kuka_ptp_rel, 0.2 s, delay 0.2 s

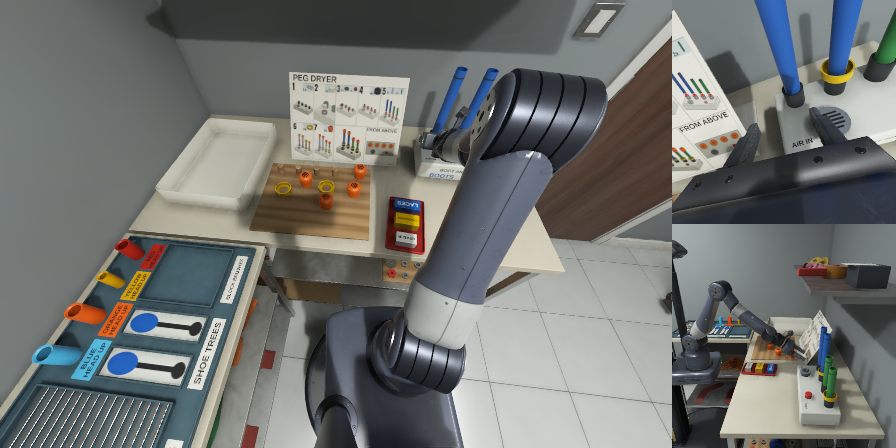R joints 18 38 87 -70 -7 65, 683 -178 152, 83 -15 -53, -18 -98 0, 72. Torso joints 480. Base. Head 0 56. Camera 12 153 643, 56 0 -83, 0 -100 0

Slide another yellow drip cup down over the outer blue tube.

PTP_REL {A1 -4.23, A2 -1.98, A3 4.91, A4 14.90, A5 -1.12, A6 -14.75}
